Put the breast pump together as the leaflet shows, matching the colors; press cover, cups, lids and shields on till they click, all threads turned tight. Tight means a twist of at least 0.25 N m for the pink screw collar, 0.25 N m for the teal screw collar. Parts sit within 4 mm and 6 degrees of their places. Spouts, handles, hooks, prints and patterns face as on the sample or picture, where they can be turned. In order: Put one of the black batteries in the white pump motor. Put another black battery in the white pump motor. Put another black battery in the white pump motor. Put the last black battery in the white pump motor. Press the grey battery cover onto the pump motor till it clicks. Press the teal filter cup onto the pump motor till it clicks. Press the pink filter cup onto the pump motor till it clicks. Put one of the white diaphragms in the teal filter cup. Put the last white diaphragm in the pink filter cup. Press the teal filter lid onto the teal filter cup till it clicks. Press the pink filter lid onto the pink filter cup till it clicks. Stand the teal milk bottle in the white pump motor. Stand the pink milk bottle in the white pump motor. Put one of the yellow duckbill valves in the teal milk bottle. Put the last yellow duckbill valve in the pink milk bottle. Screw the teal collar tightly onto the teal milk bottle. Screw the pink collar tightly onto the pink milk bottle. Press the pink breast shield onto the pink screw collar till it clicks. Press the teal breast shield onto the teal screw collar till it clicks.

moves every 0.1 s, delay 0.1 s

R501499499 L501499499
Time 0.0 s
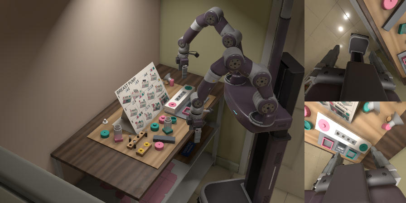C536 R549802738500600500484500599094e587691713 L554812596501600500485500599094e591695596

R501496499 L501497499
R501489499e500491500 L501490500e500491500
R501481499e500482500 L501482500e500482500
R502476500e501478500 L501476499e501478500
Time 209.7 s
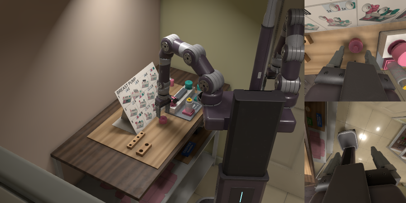C536 R673784665500600500600500493094e670663636 L517838675500600500576500565066e524713667

L501518500
L500517499
L500514498
L500511499
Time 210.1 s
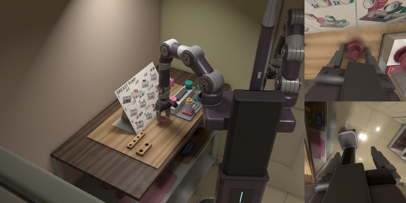C536 R673784665500600500600500493094e670663636 L517847675500600500576500565066e523720668

L501506499
hold
hold
L501499499500500500460
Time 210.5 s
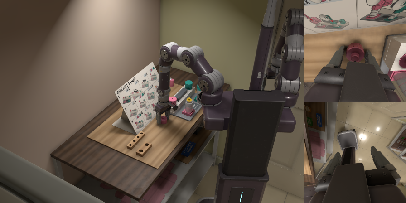C536 R673784665500600500600500493094e670663636 L517849675500600500576500565066e524722667

L501499499500500500460
L500499499500500500460
L500499500500500500490
L501499500500500500490
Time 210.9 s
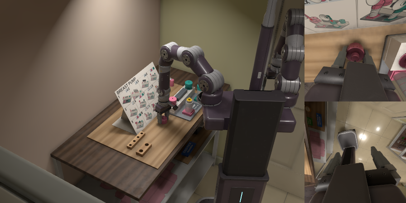C536 R673784665500600500600500493094e670663636 L517849675500600500576500565050e524722667

L501499499500500500490
hold
hold
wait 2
L501490499
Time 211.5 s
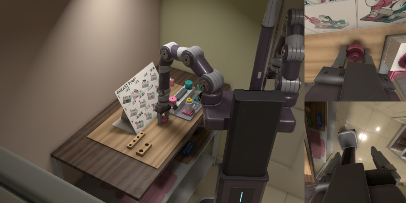C536 R673784665500600500600500493094e670663636 L517849675500600500576500565050e524722667

L502481499
L507470501500496500500
Re500500499 L512461504500492500500e510462503
Re500500498 L517454506500489500500e515456504
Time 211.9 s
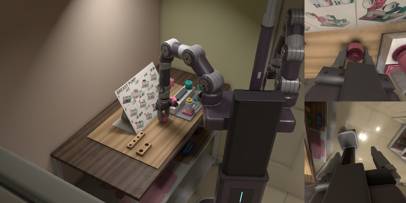C536 R673784665500600500600500493094e670663636 L518839676500600500573500568050e527710667

L521453508500486500500
L524459509500483499500
L526466510500482499500
L527476511500482499500
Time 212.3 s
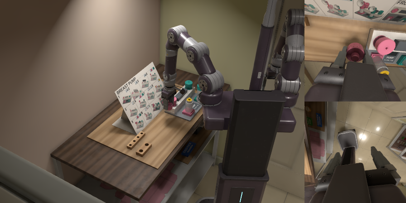C536 R673784665500600500600500493094e670663635 L527821680500600501556499583050e537693667

L527484511499481499500
L526487512499481499500
L526489512500481500500
L527490511500481500500
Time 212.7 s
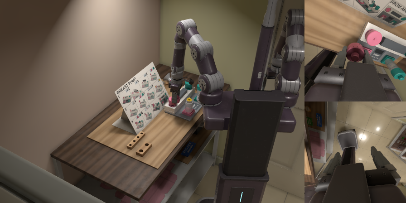C536 R673784665500600500600500493094e670663635 L538814685500600500530500595050e548688669

L527491510500481499500
L527494511500481499500
L526497511500482499500
L523500509500484500500
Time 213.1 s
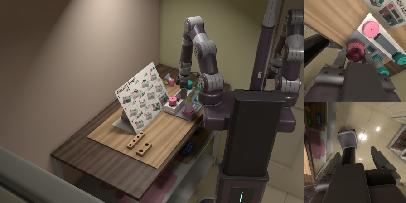C536 R673784665500600500600500493094e670663635 L550811690500600499502501600050e557687671

L520502507500486500500
L514505505500490500500
L508506503500494500500
L504503501
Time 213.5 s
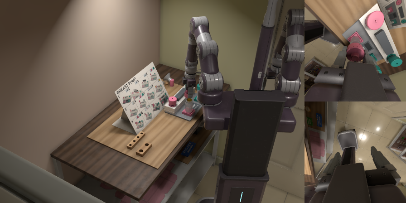C536 R673784665500600500600500493094e670663635 L557813693499600499483501599050e562689674

hold
L500499499
hold
hold
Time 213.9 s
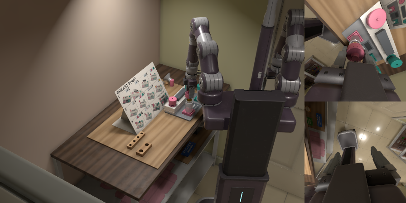C536 R673784665500600500600500493094e670663635 L558813693499600499482501598050e562689674

hold
hold
L499500499
hold
L500499499
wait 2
L501500499501499500500
L501503499
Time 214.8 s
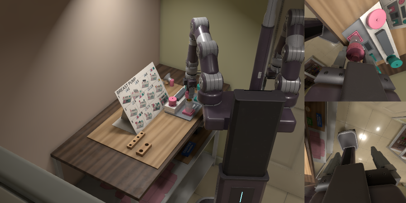C536 R673784665500600500600500493094e670663635 L558814693499600499482501598050e562689674

L501504498501500500500
L501504498
L501504499501500499500
L500505499
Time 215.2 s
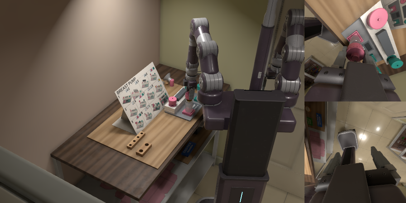C536 R673784665500600500600500493094e670663635 L558816693500600500482500598050e561691675

L500505499
L500504499
L500504499
L500505499
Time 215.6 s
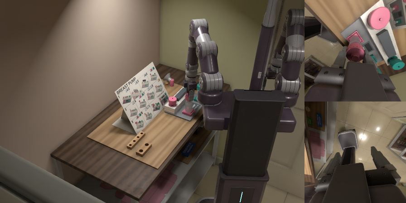C536 R673784665500600500600500493094e670663635 L558818693500600500482500598050e561693677

L501505499
L501504499
L500504499
L500504499
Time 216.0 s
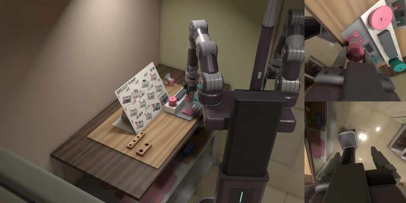C536 R673784665500600500600500493094e670663635 L558821693500600500482500598050e561695678

L500503499
hold
hold
hold
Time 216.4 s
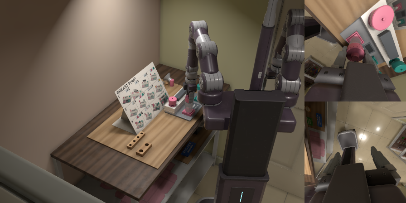C536 R673784665500600500600500493094e670663635 L558821693500600500481500598050e561695678

L500502499500511500500
L500502499500524500500
L500502499501538500500
L500502499501548500500
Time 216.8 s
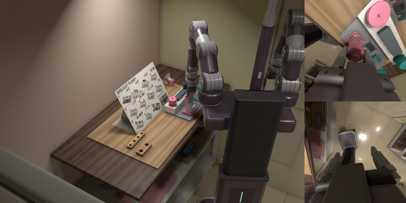C536 R673784665500600500600500493094e670663635 L558821693500600500515500599050e561696678

L500502499500552501500
L500502500500554501500
L500502500500554500500
L499502499501554500500
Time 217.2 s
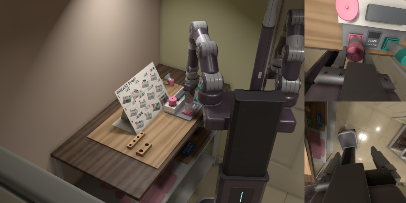C536 R673784665500600500600500493094e670663635 L558822693500600500575500566050e561696678

L500502499501553500500
L500502500500553501500
Re500499500 L500502500501554501500e501503497
L500502500501554500500
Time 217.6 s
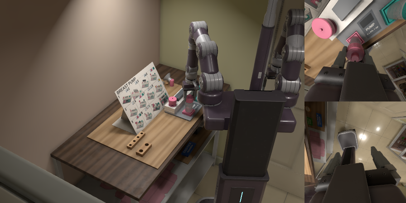C536 R673784665500600500600500493094e670663635 L558822693500600500600500492050e561696677

L500502500501554500500
L500502500501554501500
L501502500501553501500
L501502500501553501500
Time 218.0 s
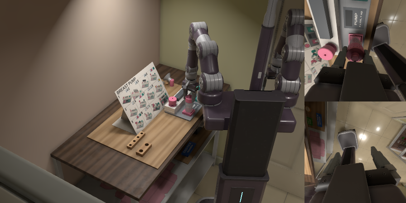C536 R673784665500600500600500493094e670663636 L558822693500600500555500416050e561696676

L500502499501554500500
L500502499501554500500
L501502499501554501500
L501502499501554501500
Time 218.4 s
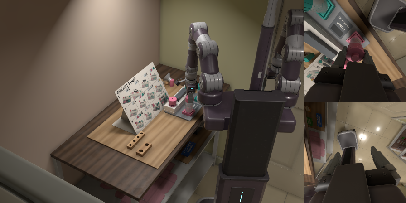C536 R673784665500600500600500493094e670663635 L558822693500600500487500401050e561697676

L500502499501553500500
L500502499501551500500
L500501499501542501500
L501500499500531501510
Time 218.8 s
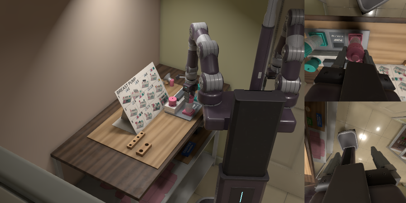C536 R673784665500600500600500493094e670663635 L558822693500600500422500438050e561697676

L500500499500517500500
L500500499
hold
L500499499501498500500
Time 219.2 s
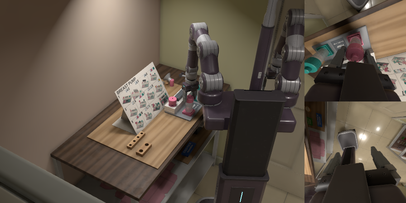C536 R673784665500600500600500493094e670663635 L558822693500600500410500456060e561697676

L500499499500489500500
L500499499500477500500
L501499499500463500500
L501499499500452499500
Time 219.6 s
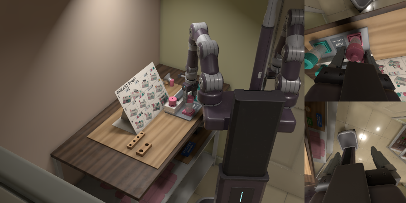C536 R673784665500600500600500493094e670663635 L558822693500600500430500428060e561697676

L500500499500448499500
L500500499500447500500
L500499499500447500500
L500499499500446499500
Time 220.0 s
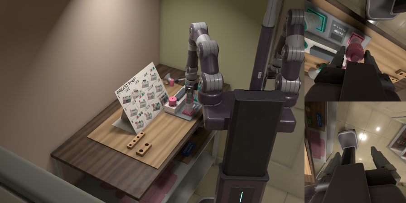C536 R673784665500600500600500493094e670663635 L558822693500600500493500400060e561697676

L500499499500446499500
L500499499500447500500
L500499499500447500500
L500500499500447499500
